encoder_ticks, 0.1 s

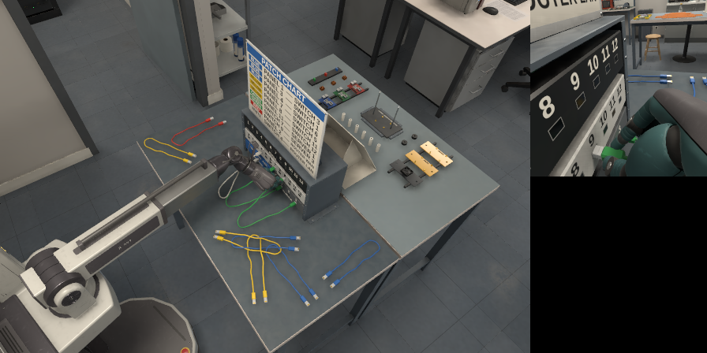R joints 2 86 218 -52 -64 131, 858 -173 137, 65 -17 -74, -25 -97 0, 0, tips 15 39 122, 16 61 122, 7 32 69, -8 29 64, -17 31 56. Torso joints 704. Base. Camera 138 -742 1400, 44 40 -80, 67 -74 0
2075,3026,218,1462,1319,3543,0,15,39,122,16,61,122,7,32,69,-8,29,64,-17,31,56,704,0,0,2048

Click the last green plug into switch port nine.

2068,2976,191,1294,1435,3796,0,23,73,102,23,25,104,7,32,70,-8,29,63,-17,31,56,704,0,0,2048
